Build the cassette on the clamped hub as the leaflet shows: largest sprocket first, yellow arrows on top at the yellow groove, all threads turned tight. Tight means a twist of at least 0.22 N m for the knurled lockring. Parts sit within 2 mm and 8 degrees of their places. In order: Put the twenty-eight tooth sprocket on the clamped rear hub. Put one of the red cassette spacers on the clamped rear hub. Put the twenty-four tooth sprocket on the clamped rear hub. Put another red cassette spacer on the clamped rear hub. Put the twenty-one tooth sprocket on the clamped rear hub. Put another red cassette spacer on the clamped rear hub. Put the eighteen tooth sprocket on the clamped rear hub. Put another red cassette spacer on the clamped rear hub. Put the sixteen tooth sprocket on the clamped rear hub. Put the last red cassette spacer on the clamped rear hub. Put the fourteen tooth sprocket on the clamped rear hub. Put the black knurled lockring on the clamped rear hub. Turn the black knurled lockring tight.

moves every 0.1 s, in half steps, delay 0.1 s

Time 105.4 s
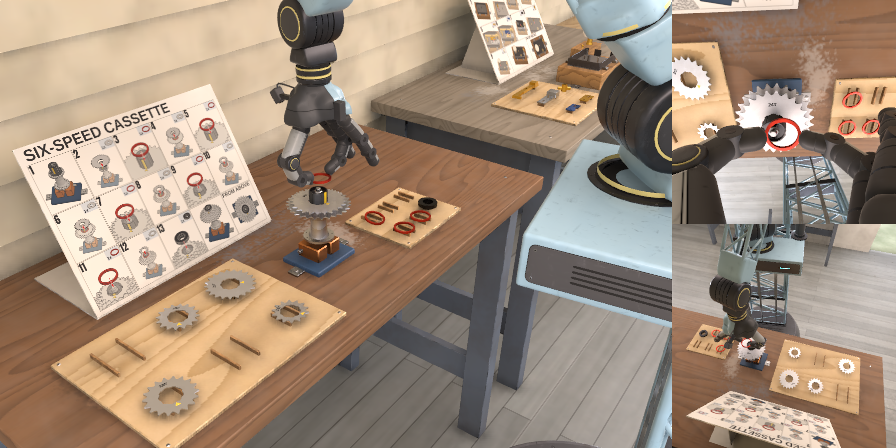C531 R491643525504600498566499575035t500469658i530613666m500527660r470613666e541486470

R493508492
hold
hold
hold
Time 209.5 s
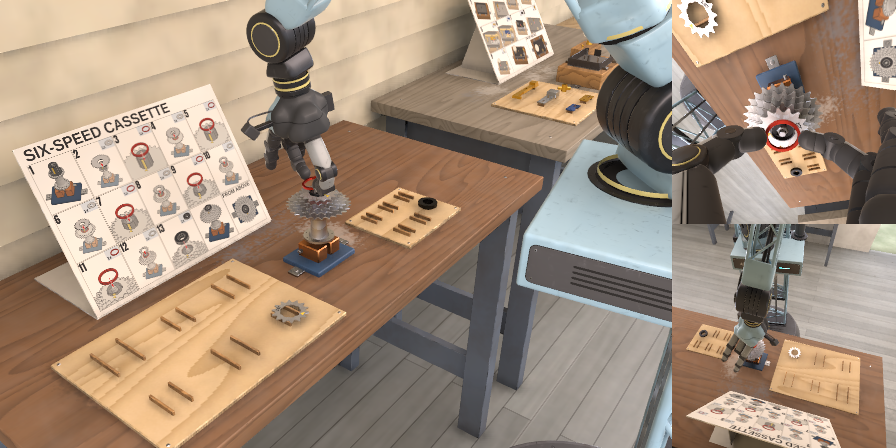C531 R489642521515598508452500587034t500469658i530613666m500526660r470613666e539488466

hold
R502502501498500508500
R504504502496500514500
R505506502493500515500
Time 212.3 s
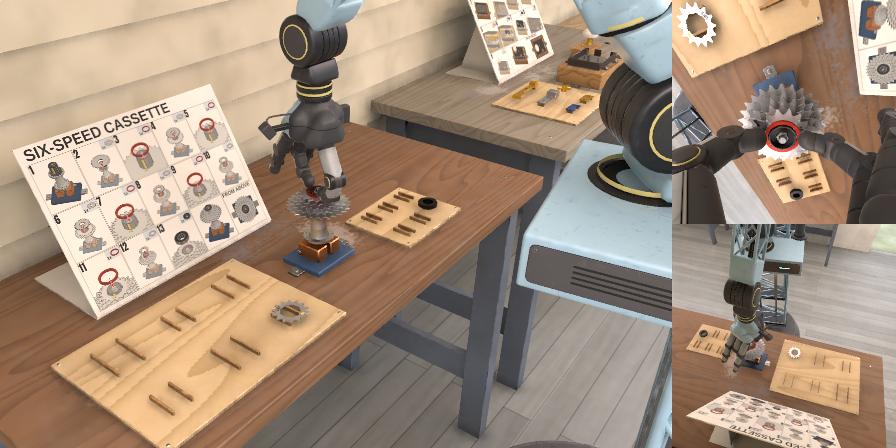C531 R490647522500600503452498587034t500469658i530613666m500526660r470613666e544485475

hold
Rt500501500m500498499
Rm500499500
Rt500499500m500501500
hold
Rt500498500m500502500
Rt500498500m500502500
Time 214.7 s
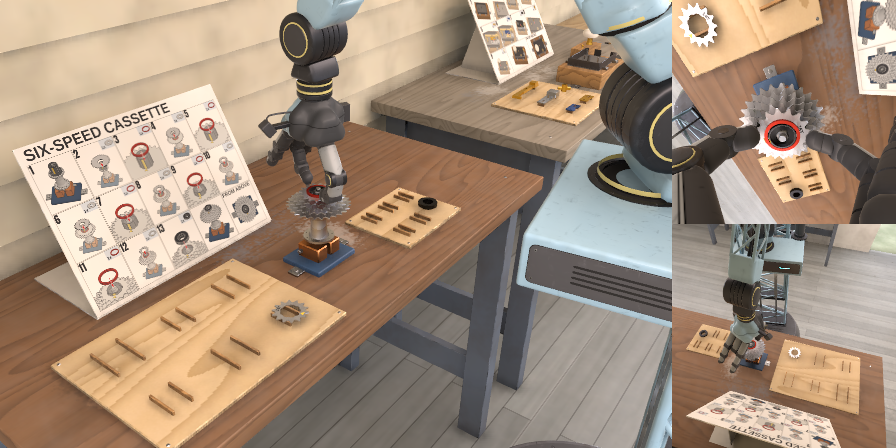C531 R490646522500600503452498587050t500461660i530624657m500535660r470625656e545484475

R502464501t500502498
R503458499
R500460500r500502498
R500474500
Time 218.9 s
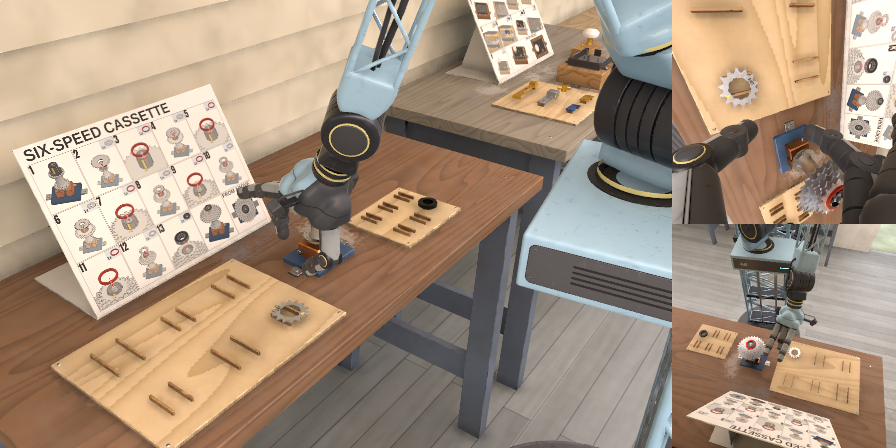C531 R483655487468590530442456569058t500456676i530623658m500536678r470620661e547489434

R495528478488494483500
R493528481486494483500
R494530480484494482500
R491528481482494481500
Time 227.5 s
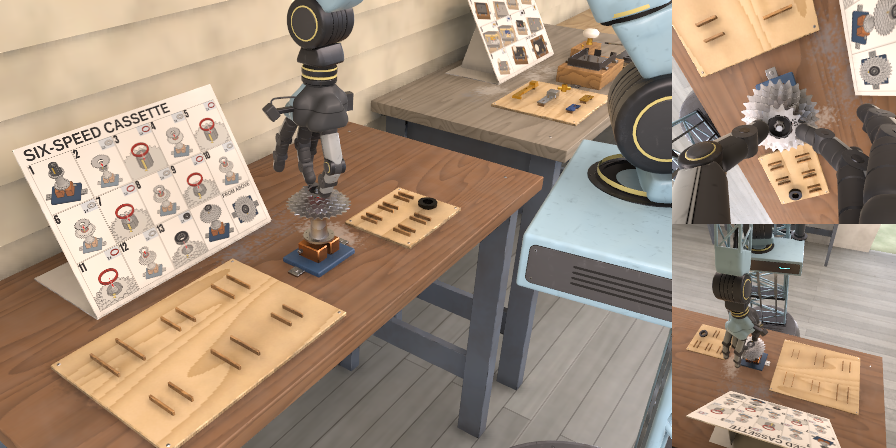C531 R491642523497600497451501587032t500469675i530594676m500524677r470595676e553480488

Rt500507498i500501500
Rt500502499i500508496m500496498r500507497
Rt500493500i500520489m500509500r500520489
Rt500487500i500523486m500517501r500522486
Rt500486501i500520487m500519502r500521485
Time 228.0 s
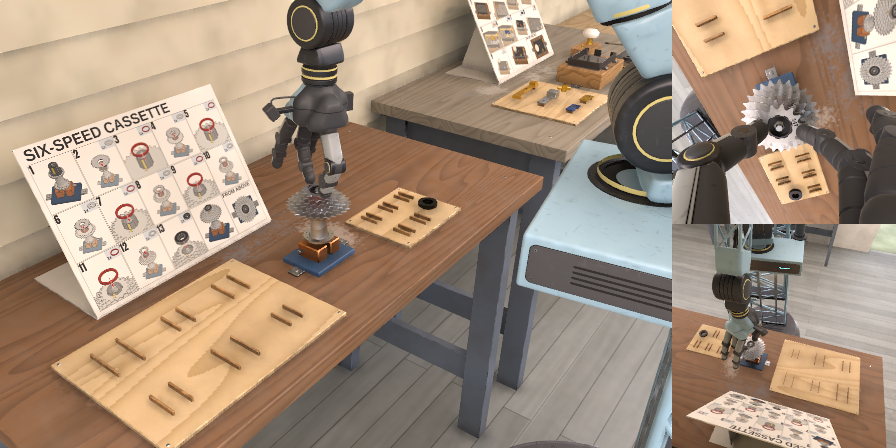C531 R491642523497600497451501587038t500467675i530608669m500528677r470608670e553480488

Rt500487501i500513490m500512501
Rt500494500r500507494
Rt500498500m500501500
Rt500501500
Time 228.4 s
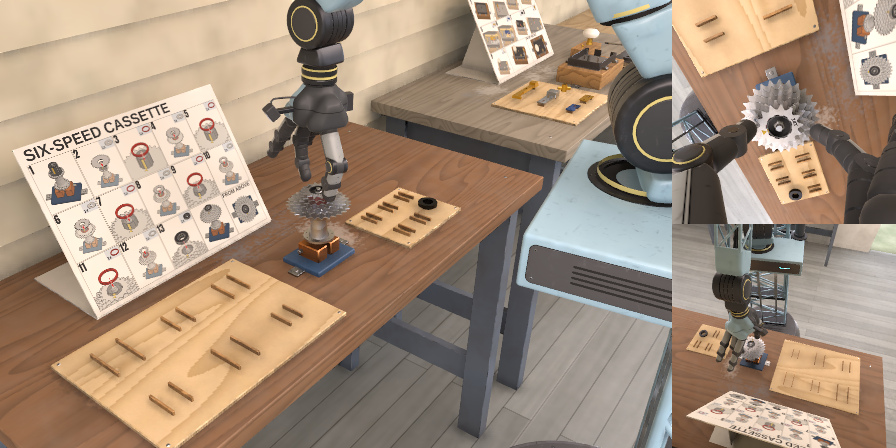C531 R491642523497600497451501587066t500454676i530624658m500543678r470624658e553480488

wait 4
R500496500
R500490500
R500480500
R500474500
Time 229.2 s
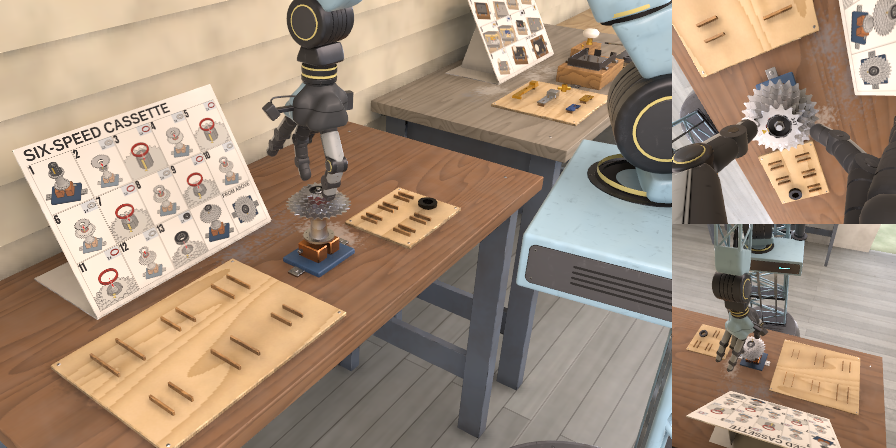C531 R491641523497600497451501587065t500455676i530624657m500543678r470624657e554480488

R500480500
R500492500
hold
hold
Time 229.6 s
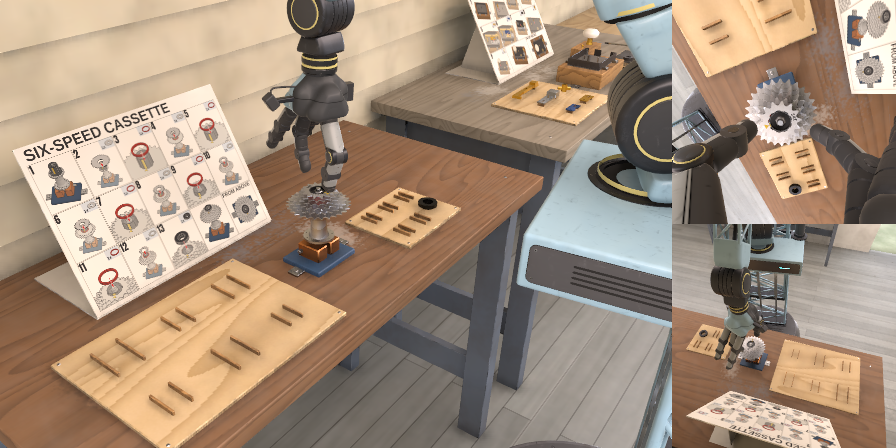C531 R490637523496600497451501587065t500455676i530624657m500543678r470624657e557479487

hold
Rt500493503m500507502
Rt500477505m500522504
Rt500463502m500535502
Rt500461498m500534499
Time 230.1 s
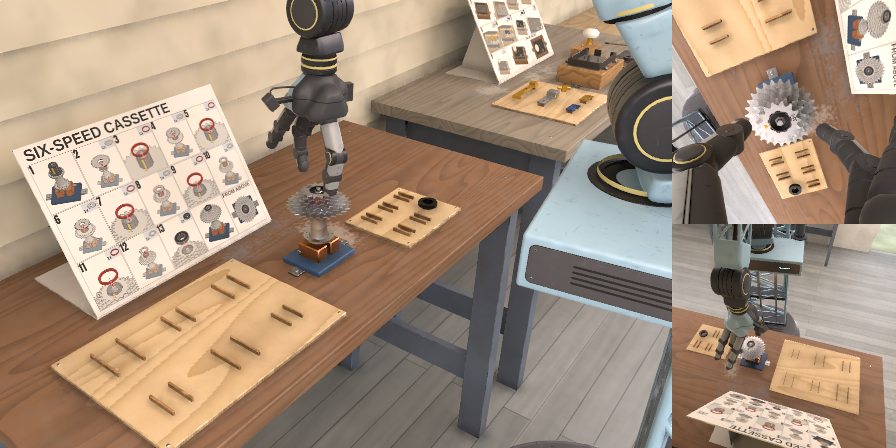C531 R490637523497600497451501587092t500442680i530624657m500557682r470624657e557479487

Rt500474497m500527496
Rt500487497
Rt500492497
Rt500496498
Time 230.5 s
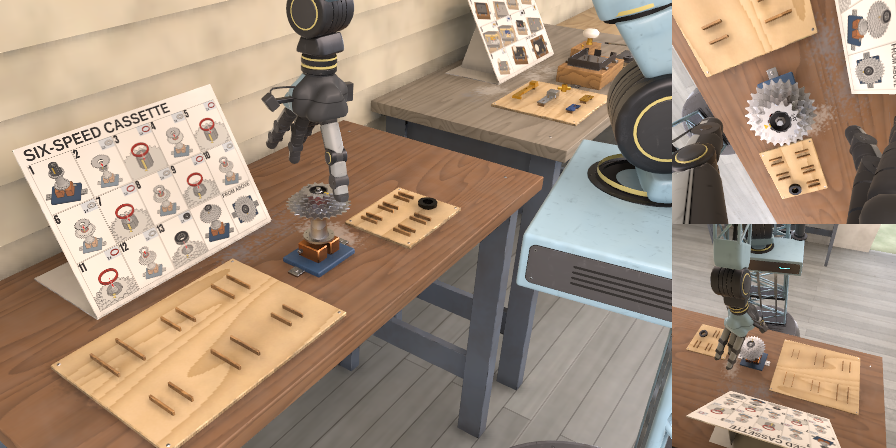C531 R490637523497600497451501587153t500411678i530624657m500590679r470624657e557479487

R502498501t500499499m500499500
R508496506498500508500t500504500m500495500
R518492515498500514500t500507500m500492500
R531492523499502517500t500510499m500490499
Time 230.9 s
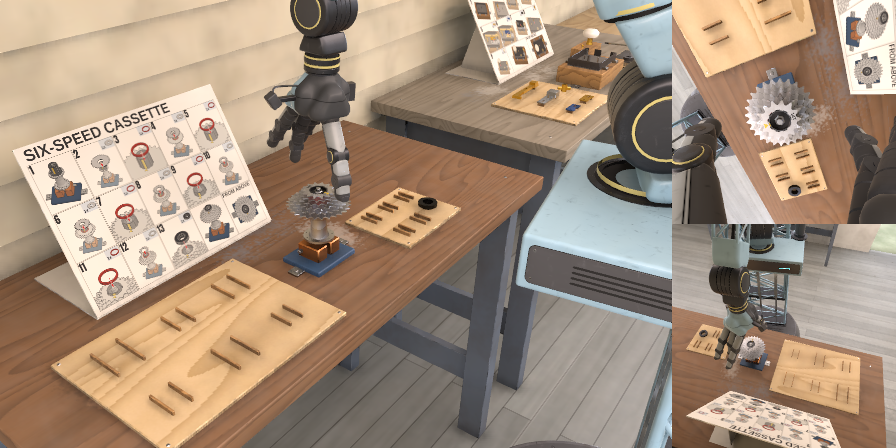C531 R492637525492600496451500587149t500413677i530624657m500585679r470624657e560477489

R538496528499502517500t500510499m500490499
R539500529499502517500t500509499m500490499
R540502532497502516500t500507500m500490500
R540508532497502516500t500506500m500490500
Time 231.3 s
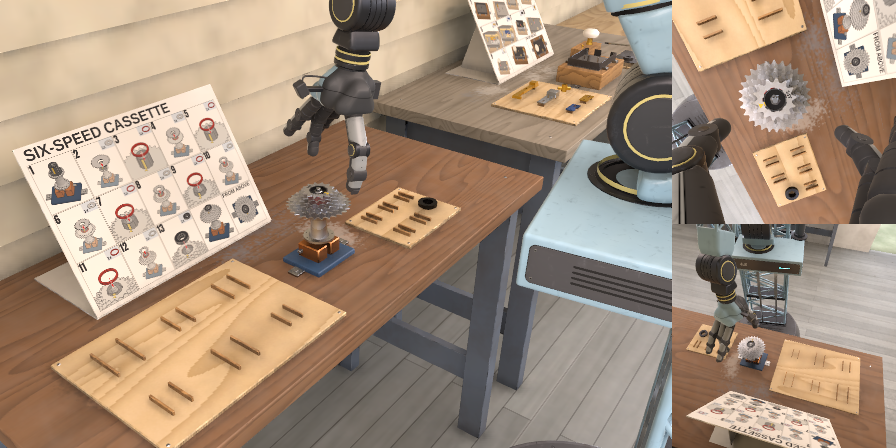C531 R500636531480598495452494588125t500424676i530624657m500572678r470624657e569474494

R539512531498502514500t500506500m500489500e526496530
R537516530498502514500t500507499m500489500e517500525
R534518527499502513500t500508499m500489500e514502531
R536522527499502511500t500508500m500489501e514504537
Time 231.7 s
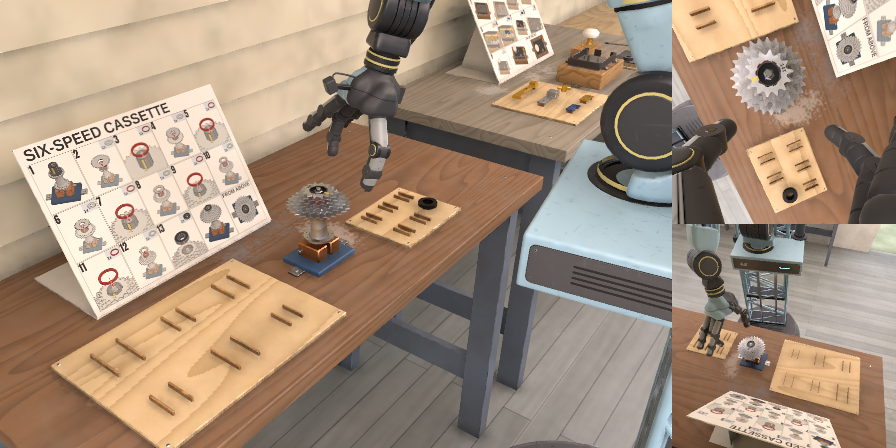C531 R507639537470595494455491589104t500432676i530624657m500558678r470624657e574474501

R535522529499502511500t500508500m500489500e515506544
R534524527498502510500t500509500m500488495e517510550
R531526528498502508500t500509500m500488490
R531528528499502506500t500510500m500489486
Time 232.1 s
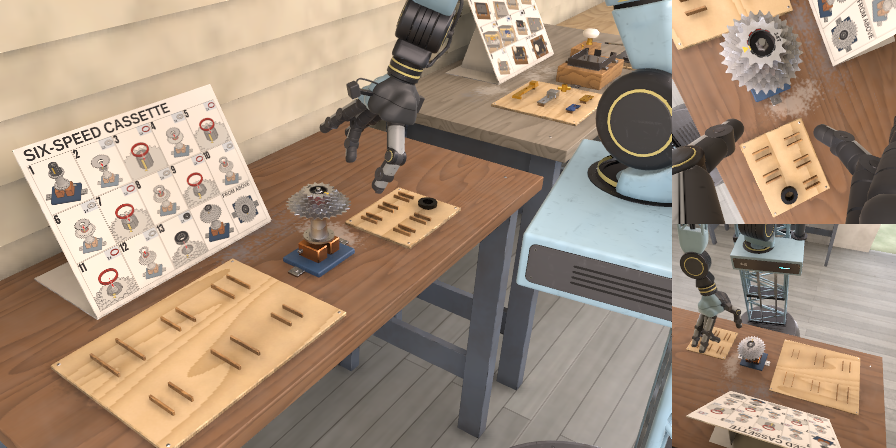C531 R513644542464593494456489589082t500439676i530624657m500545675r470624657e576475508

R532528526500502504500t500509500m500496492
R532528526t500509498m500496492
R530528525499502502500t500510493
R530528525t500511488
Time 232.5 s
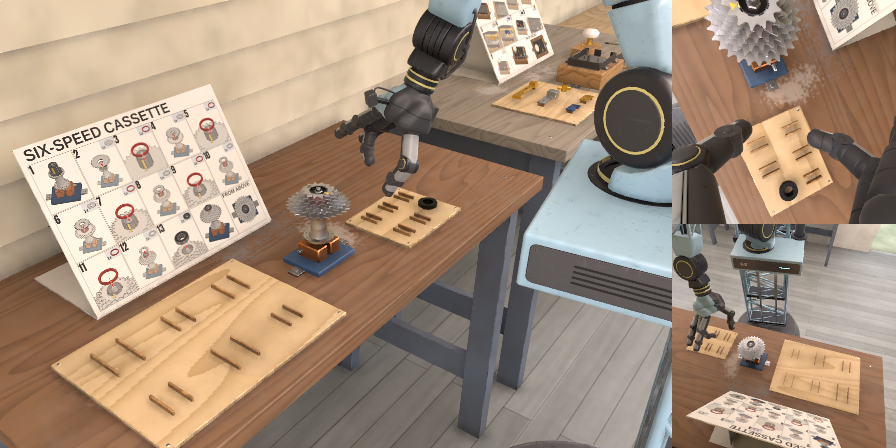C531 R520650547462592494458488590063t500450675i530624657m500536663r470624657e579478518

R530526525501502498500t500511485
R530526525500502496500t500509494i500499501m500496498r500499501
R529528524501502494500t500507502i500496503m500488495r500496504
R530528527501502494500t500497502i500500499m500501500r500501500
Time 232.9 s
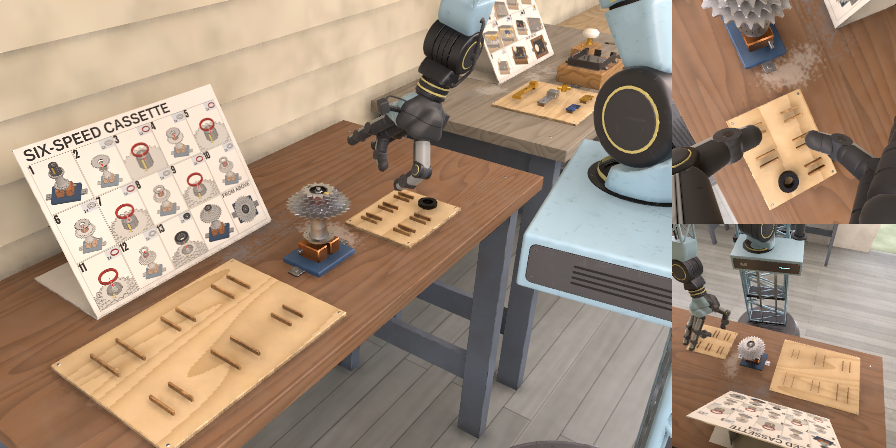C531 R526655552463593494459489590046t500464662i530624657m500533659r470624657e580482526

R530526527502502492500t500499495i500502498
R530526525502502490500t500498494
R530528525501502489500t500499497
R530528525501504487500t500499499
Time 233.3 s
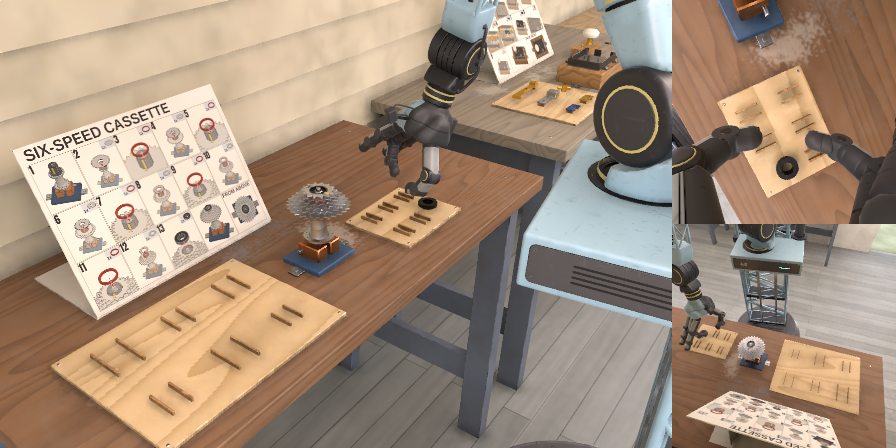C531 R533661558468595496459490591048t500464659i530625656m500534660r470623658e578485531

R528526526502502486500t500500499
R527526523502502486500
R529528524503502484500
R530528527503502484500
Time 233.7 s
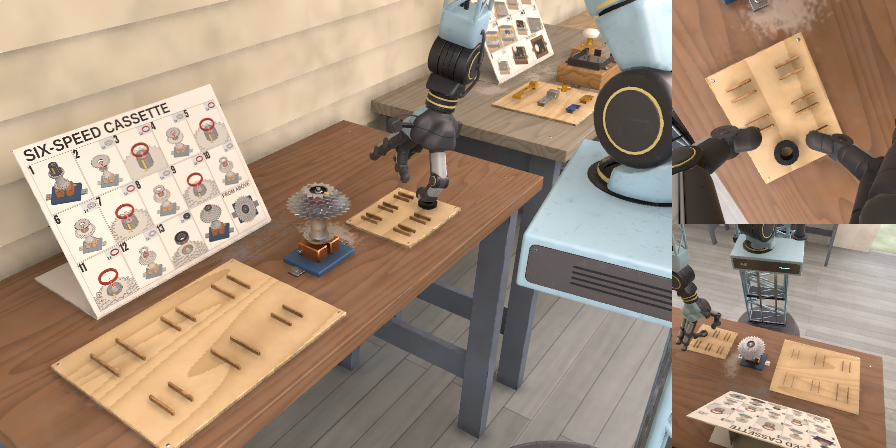C531 R540668564479598497460494592048t500463658i530625656m500535660r470623658e570489533

R527526523502502481500
R524524520502502481500
R520522518502502481500
R516518514503502479500
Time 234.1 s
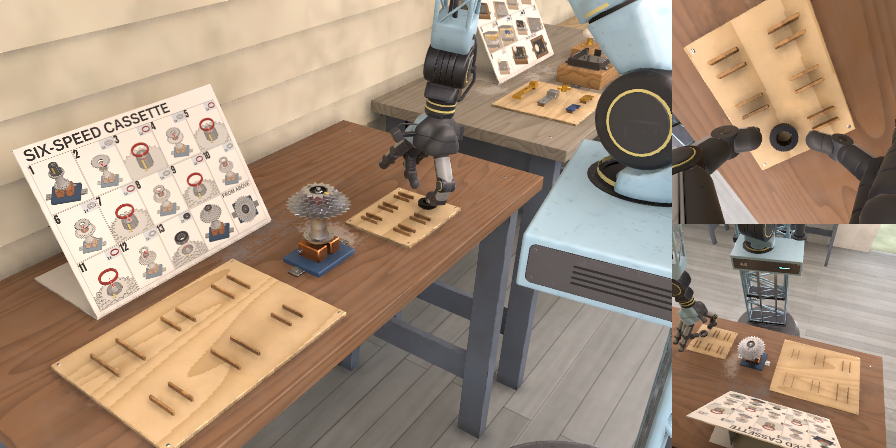C531 R545672568489599498461498592048t500464658i530625656m500535660r470623658e561493532

R511512509504502482500
R503506503503500488500
hold
hold
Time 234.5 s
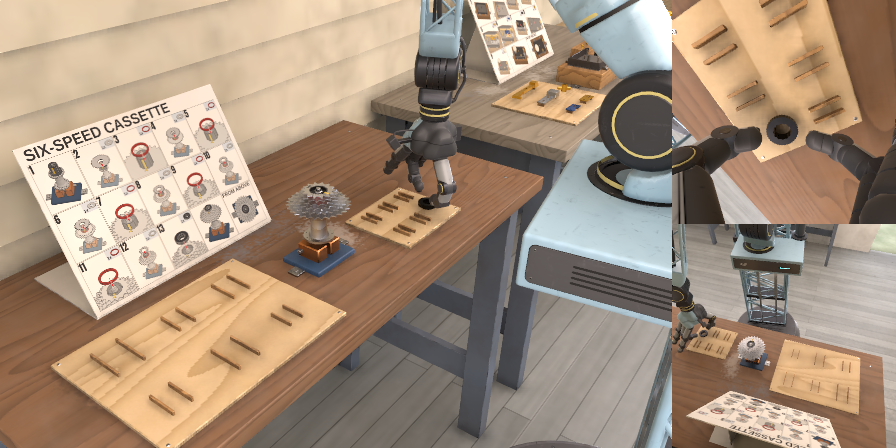C531 R547675570499600500461500592048t500464658i530625656m500535660r470623658e548497527

R500500500501500498500
hold
hold
R500510500
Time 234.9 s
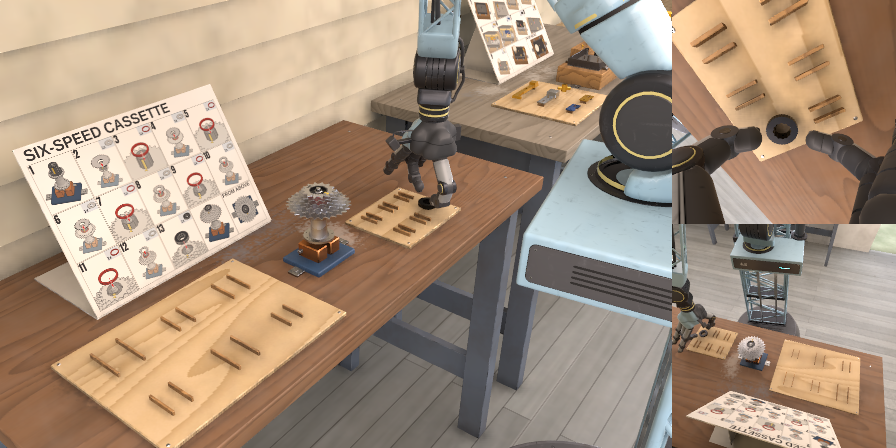C531 R547675570500600500461500592048t500464658i530625656m500535660r470623658e547498526

R502520501
R502522501
R500518500
R500510500
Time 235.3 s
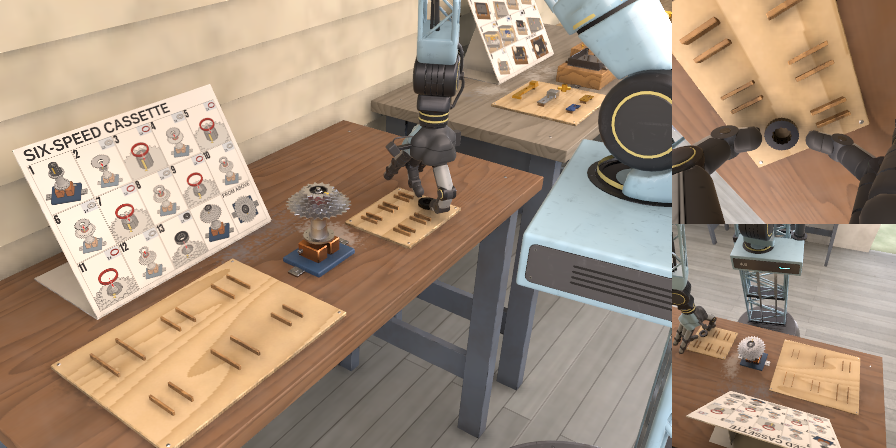C531 R547678570500600500462500592048t500464658i530625656m500535660r470623658e546500529

hold
hold
Rt500501500m500498500
Rt500504500m500495500
hold
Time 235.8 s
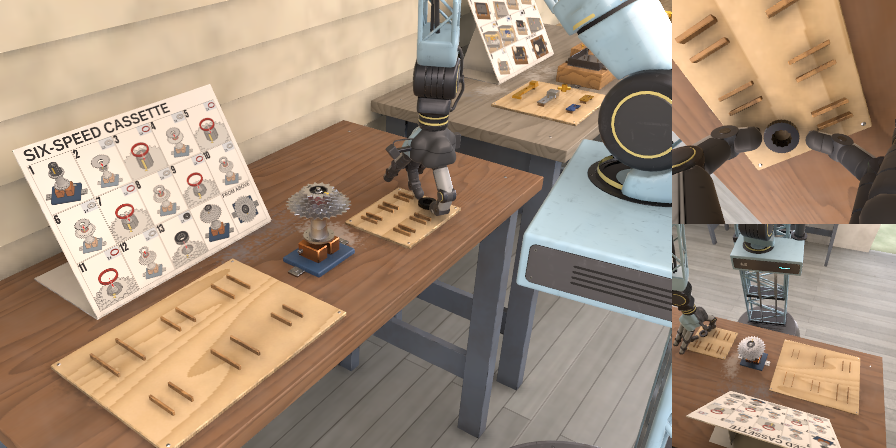C531 R547679570500600500461500592047t500464658i530625656m500534660r470623658e547501530

Rm500495500
Rt500505500m500495500
Rt500506500m500495500
Rt500501500i500499501m500499500
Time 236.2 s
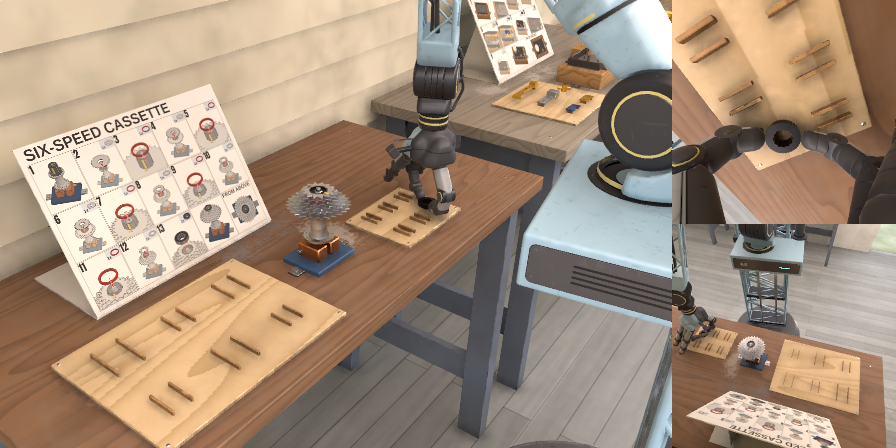C531 R547679570500600500461500592038t500467658i530625656m500529660r470623658e547501530

Rt500501499i500495504m500497498r500499501
Rt500500499i500493506r500497503
R500498500t500502499i500493506m500496498r500496504
R500492500i500493505m500497499r500496503
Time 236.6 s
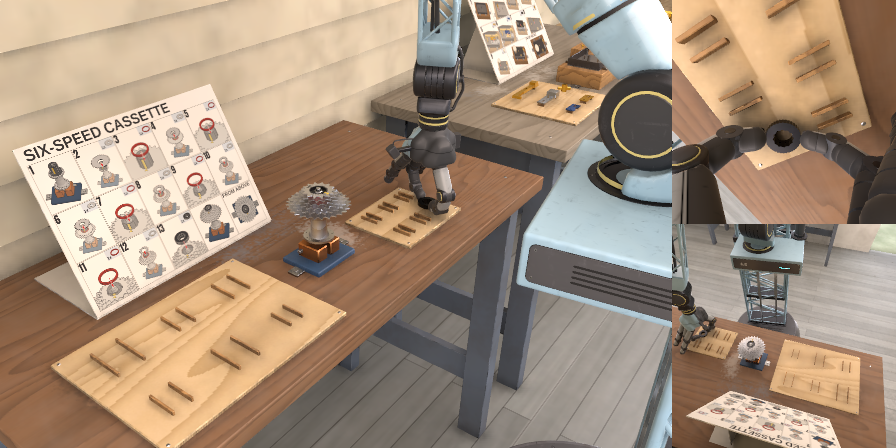C531 R547679570500600500461500592037t500468658i530620661m500528660r470621660e547500530

R500486500i500493505r500497503
R500484500
R500488500i500496503r500501499
hold
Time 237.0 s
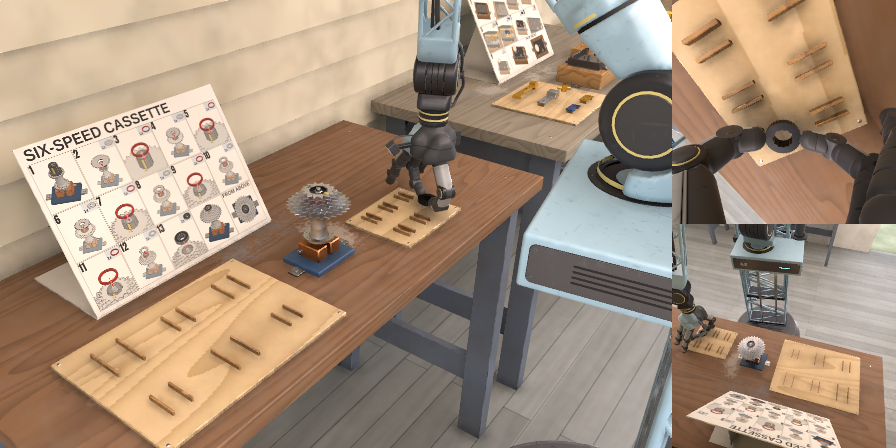C531 R547677570500600500461500592037t500468658i530613666m500528659r470617664e547499528

Rr500498501
hold
R501498498m500497500r500496502
R497490497r500495503
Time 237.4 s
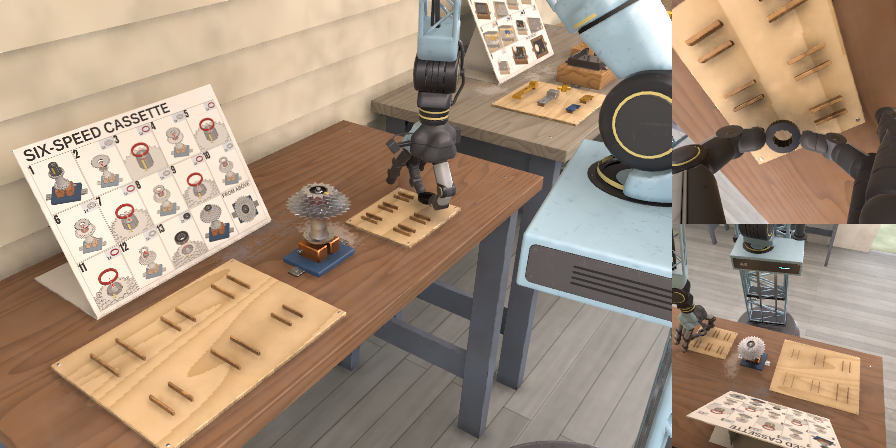C531 R547676570500600500461500592037t500468658i530611668m500528660r470614665e547499528

R494480493500498500500
R488470488500484500500
R482464485500470500500e501476459
R478460481498464499500
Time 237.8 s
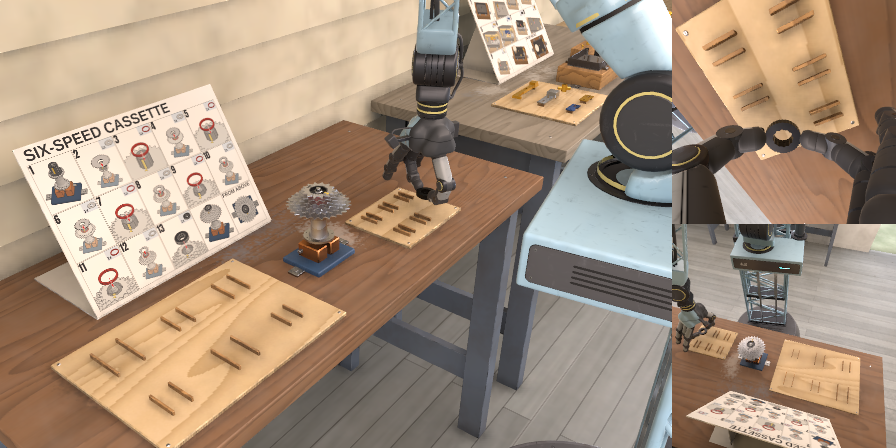C531 R545670568500600500452500588037t500468658i530611668m500528660r470610667e547495521

R475456478498462499500
R476456476501462498500
R474456475501462498500
R471458476498462499500
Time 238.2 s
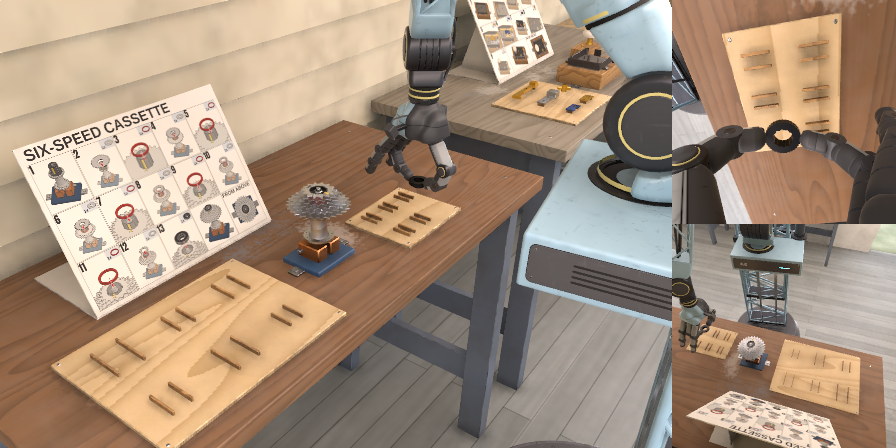C531 R540661563501600500430500571037t500468658i530611668m500528660r470610668e550489511

R471458476498462499500
R471458476500464500500
R470458473500464500500
R470460473499462497500
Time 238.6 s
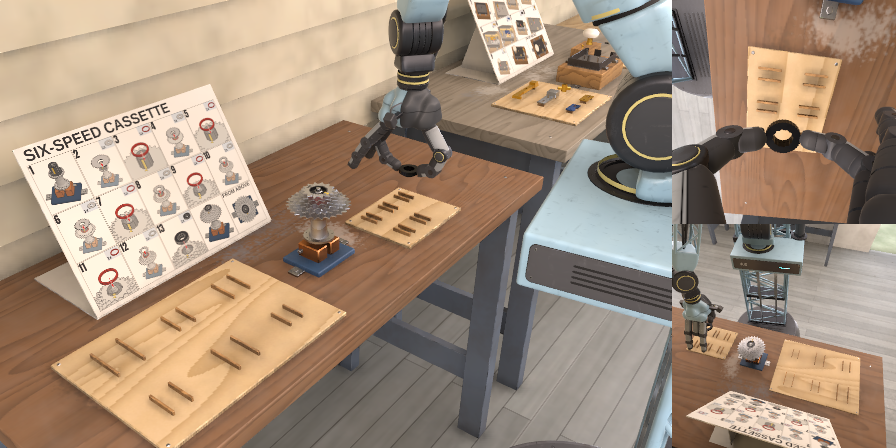C531 R534654559501600500415501552037t500468658i530611668m500528660r470610668e553484505

R470462473499462497500
R468462470500462500500
R468464470500462500500
R466468469498462499500
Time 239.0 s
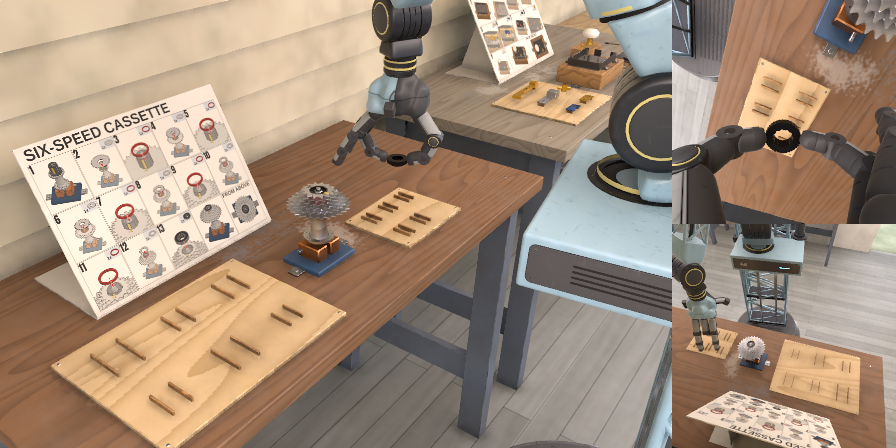C531 R527645552502600500403502523037t500468658i530611668m500528660r470610668e559479496

R461472469499464497500
R460476466501464498500
R461478465500462500500e507492475
R459482464500462500500
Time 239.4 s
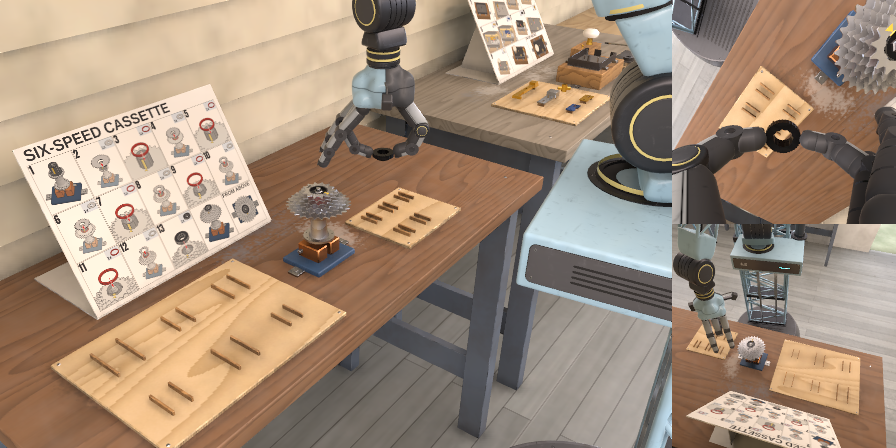C531 R520640546503600501400503500037t500468658i530611668m500528660r470610668e561477492

R459488464500462500500
R459494464500462500500
R458496463500464500500
R456500462500464500500
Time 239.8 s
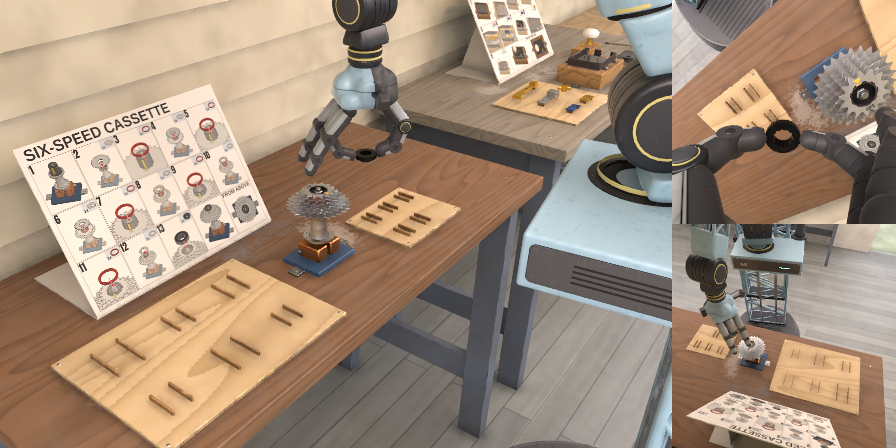C531 R512638538503600501404503472037t500468658i530611668m500528660r470610668e561476488

R457504460500462500500
R460506462500462500500
R459506464500462500500
R458508463500462500500
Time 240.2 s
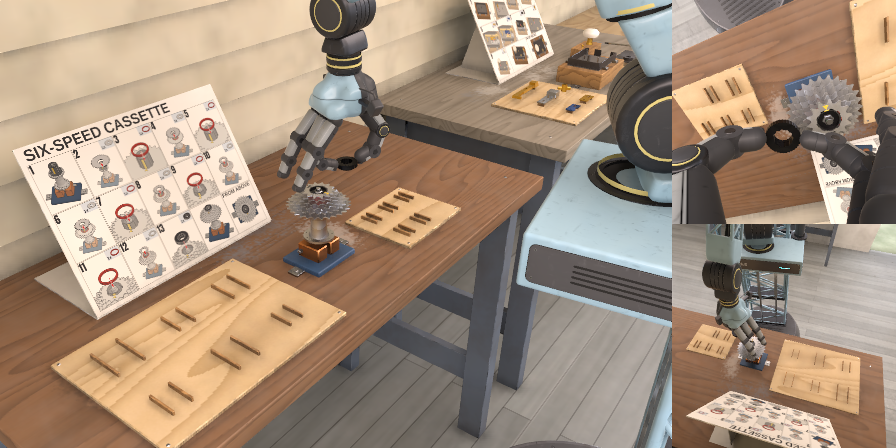C531 R503638530503600502415504447037t500468658i530611668m500528660r470610668e559477486

R458510463500464500500
R464512468500464500500
R473512477500466500500
R481510485499478502500
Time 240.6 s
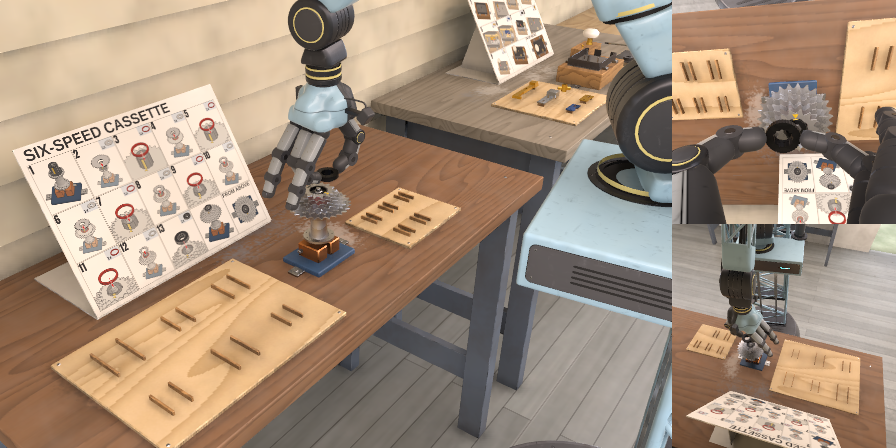C531 R494641523503600503435504424037t500468658i530611668m500528660r470610668e554479486

R488508488
R494504493500498500500
hold
hold
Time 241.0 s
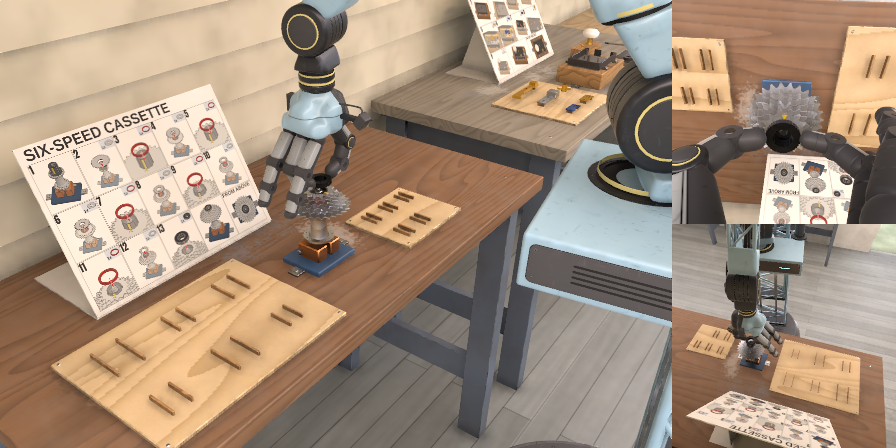C531 R492642521502600503438504422037t500468658i530611668m500528660r470610668e553480486

hold
hold
R499506502
R497512503
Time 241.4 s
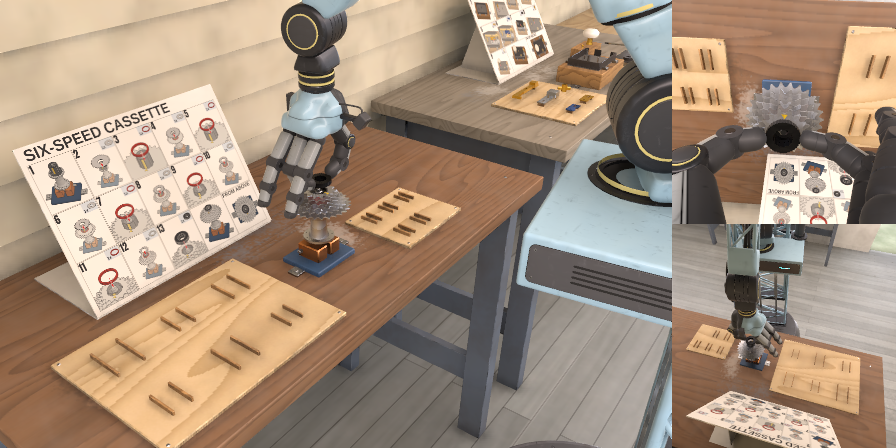C531 R492642521502600503438504422037t500468658i530611668m500528660r470610668e553480486

R494514504
R495510502
R497506503
R497504503
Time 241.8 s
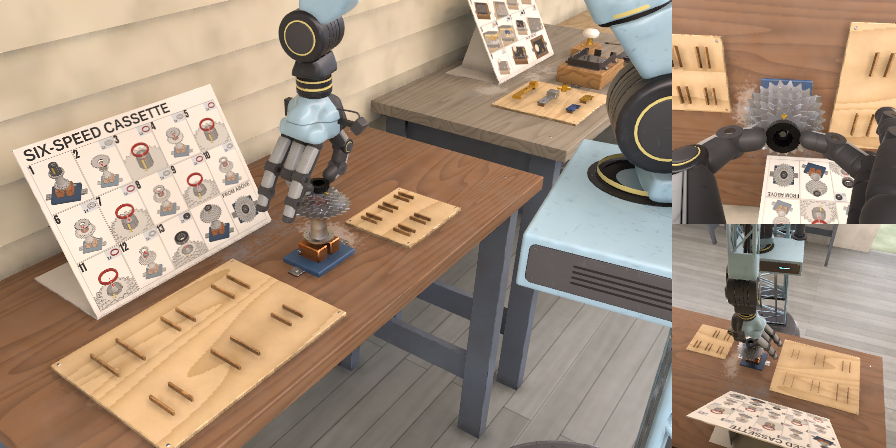C531 R491645522502600503438504422037t500468658i530611668m500528660r470610668e550482487

R497504501
R500504500
R500504500
hold
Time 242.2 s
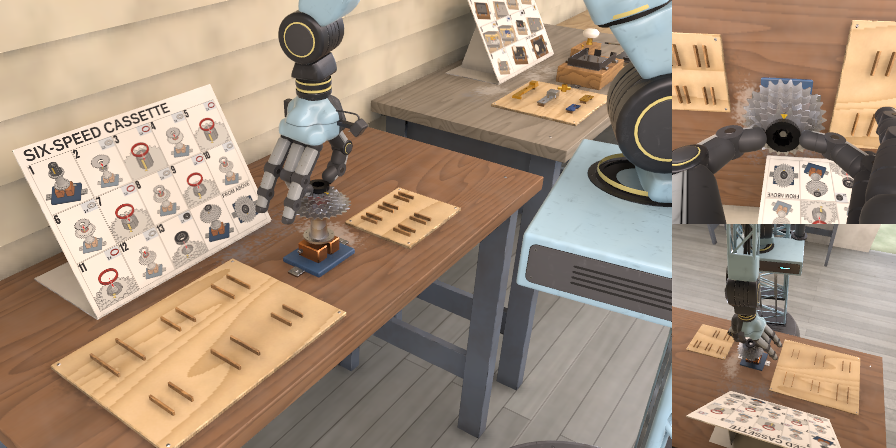C531 R491646522502600503438504422036t500468658i530611668m500527660r470610668e550482487

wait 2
R500502500497506503500t500504499i500499501m500494498r500499501
R499502502494512504500t500505499i500493504m500492497r500494504
R502502501494520504500i500492505r500492505
R500504500497530501500t500505499i500492505r500492505e494502493
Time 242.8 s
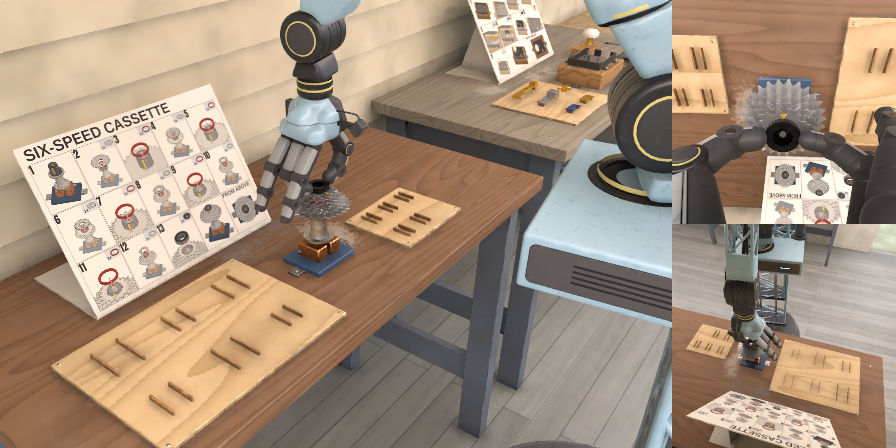C531 R491646522501600501435501424035t500469657i530609669m500527660r470609669e550482489

R500502500497560501500i500492504r500492504
R500502500498590499500r500493503
R500504500498606499500i500496502r500495502e479508460
R500504500500608500500i500497501r500496502
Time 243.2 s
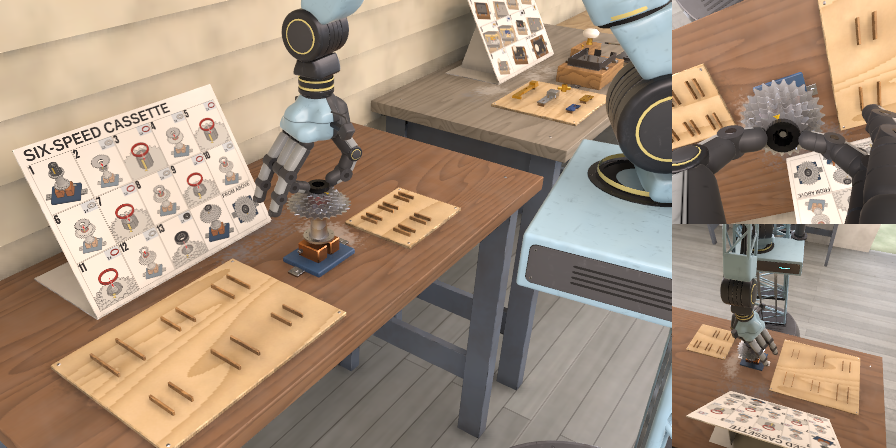C531 R491646522500600500410500456034t500469657i530598675m500527660r470599674e549482485

R500502500500608500500
R500502500500608500500
R500504500500608500500e477512454
R500504500500608500500
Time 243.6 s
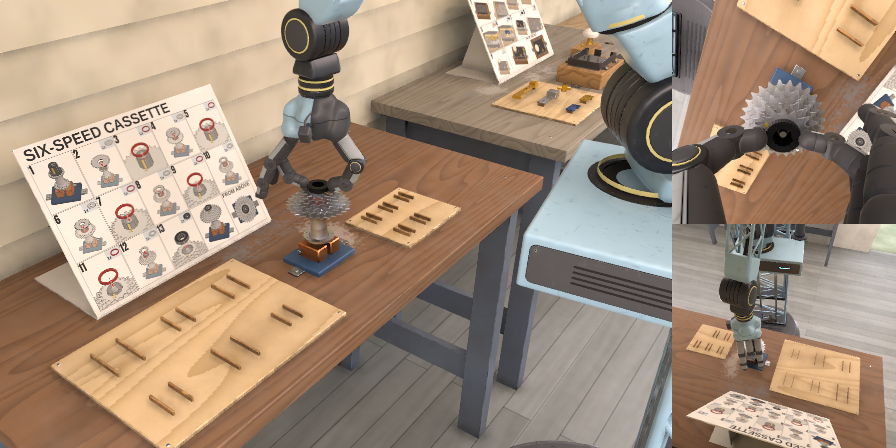C531 R491646522500600500405500531034t500469657i530595676m500527660r470595676e545484477

R500504500500608500500
R500502500500608500500
R501504498500608500500e476520447
R501504498500608500500
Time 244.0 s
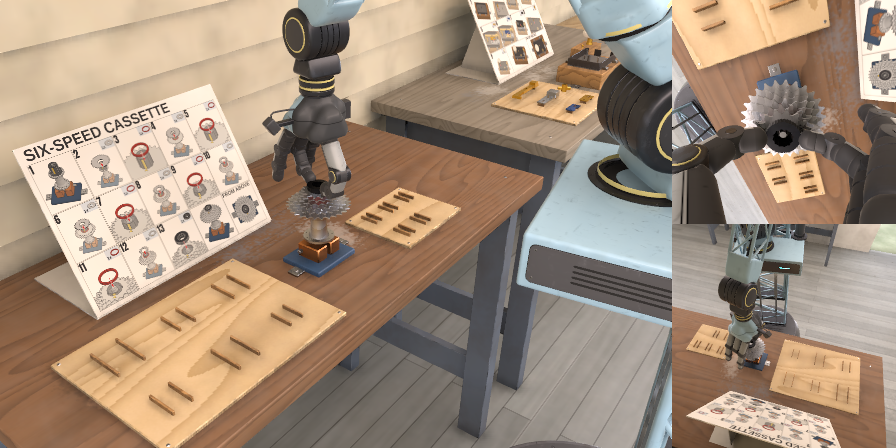C531 R491645522500600500463500593034t500469657i530595676m500527660r470595676e540488465

R501504498500606500500
R501504498500604500500
R501504498501604498500e470530445
R501504498501604498500
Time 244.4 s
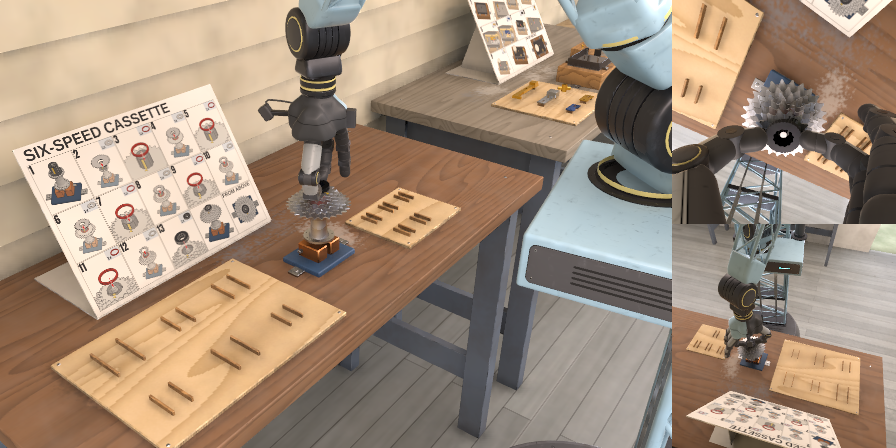C531 R491646522499600500537501593034t500470657i530595676m500527660r470595676e535492455

R501504498501602498500
R501504498500602500500e470538445
R501504498500602500500
R501504498501600498500
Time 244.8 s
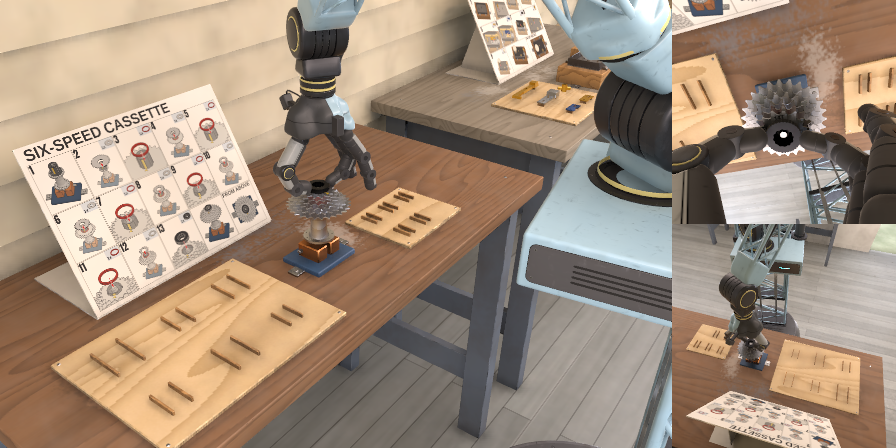C531 R491646522499600500590501544034t500470657i530595676m500527660r470595676e529499444

R501504498499598497500
R501504498500596500500e474546451
R501504498500594500500
R501504498501594498500
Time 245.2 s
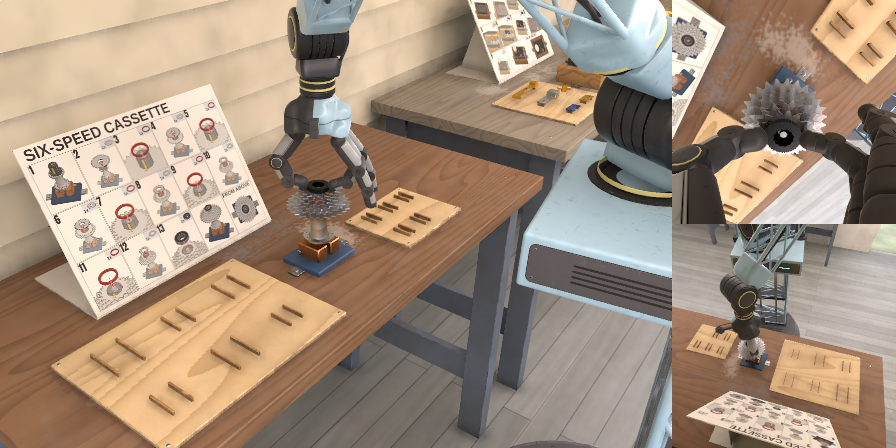C531 R491646522499600500599501485034t500470657i530595676m500527660r470595676e526505437

R501504498499590497500
R501504498498560499500e484534473
hold
R501504498500504500500
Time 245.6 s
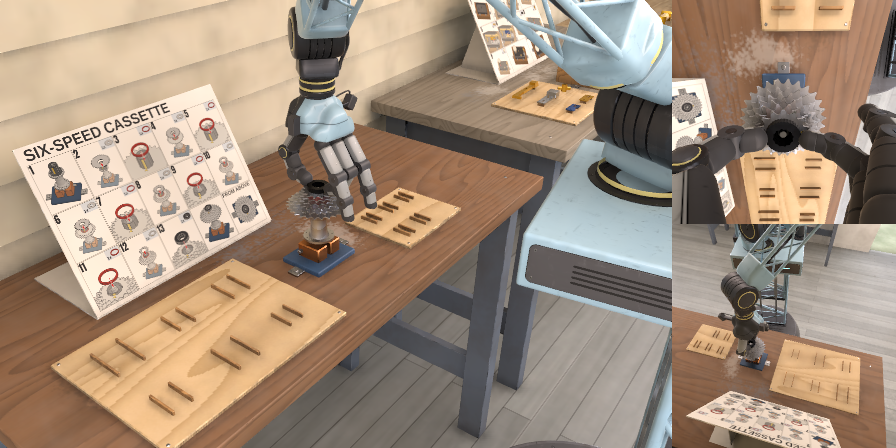C531 R491646522500600500573500432034t500470657i530595676m500527660r470595676e522514429

hold
Rt500503500i500499500m500493498
R503500499t500501500m500497499
R501498498t500499500i500501500m500500501
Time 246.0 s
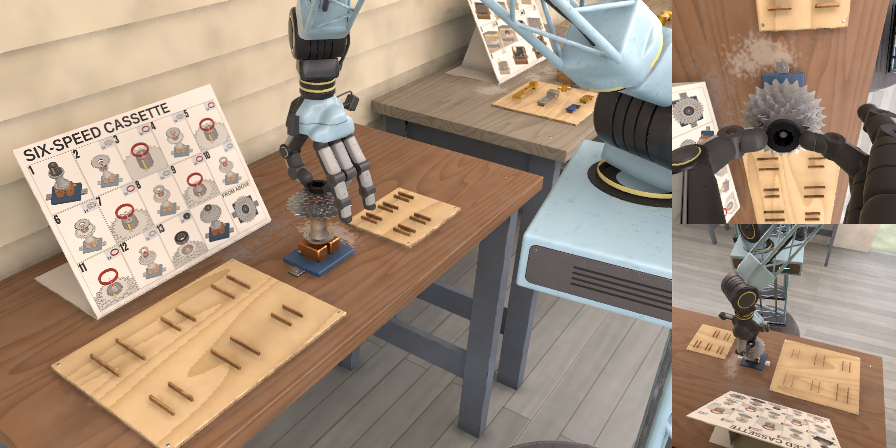C531 R491645522499600500573501432034t500469657i530595676m500527660r470595676e522514429

R500496500i500501500m500501500
R499496502498498499500
R499496502500468500500t500499499m500501499
R499498502500432500500t500497500m500503500
